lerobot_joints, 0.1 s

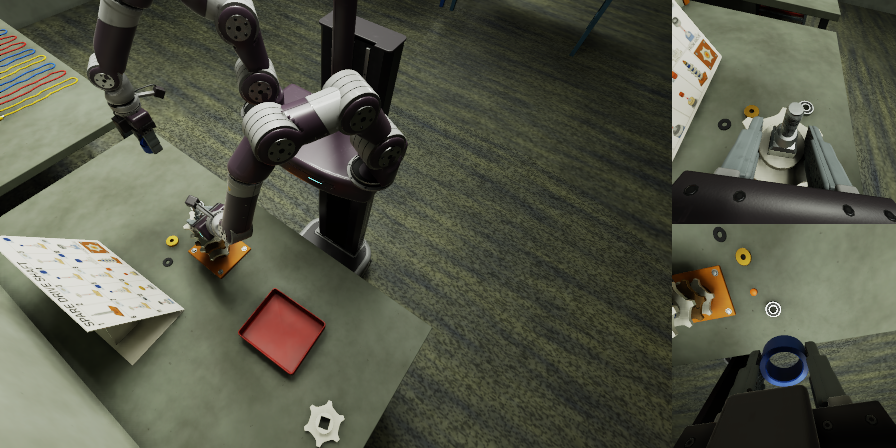R joints 38 8 28 107 1 37 -37, 325 -395 314, 0 1 -100, -3 -100 -1, 47. L joints -27 32 50 77 -79 -49 -156, 390 -166 216, -1 -82 -57, -100 2 -1, 46. Torso joints 804. Base. Camera 585 408 1001, -45 -27 -85, -57 82 4
{"right_j1.pos": 38.2, "right_j2.pos": 7.7, "right_j3.pos": 28.0, "right_j4.pos": 107.0, "right_j5.pos": 0.7, "right_j6.pos": 37.3, "right_j7.pos": -37.1, "right_grip.pos": 50, "left_j1.pos": -27.3, "left_j2.pos": 32.5, "left_j3.pos": 50.4, "left_j4.pos": 77.0, "left_j5.pos": -78.7, "left_j6.pos": -48.6, "left_j7.pos": -156.3, "left_grip.pos": 49, "t1.pos": 804.0, "forward.pos": 0.0, "left.pos": 0.0, "turn_left.pos": 0.0}

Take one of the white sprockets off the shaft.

{"right_j1.pos": 38.2, "right_j2.pos": 7.6, "right_j3.pos": 28.0, "right_j4.pos": 107.1, "right_j5.pos": 0.7, "right_j6.pos": 37.2, "right_j7.pos": -37.1, "right_grip.pos": 39, "left_j1.pos": -27.2, "left_j2.pos": 28.3, "left_j3.pos": 49.3, "left_j4.pos": 80.1, "left_j5.pos": -80.7, "left_j6.pos": -48.3, "left_j7.pos": -153.5, "left_grip.pos": 38, "t1.pos": 804.1, "forward.pos": 0.0, "left.pos": 0.0, "turn_left.pos": 0.0}
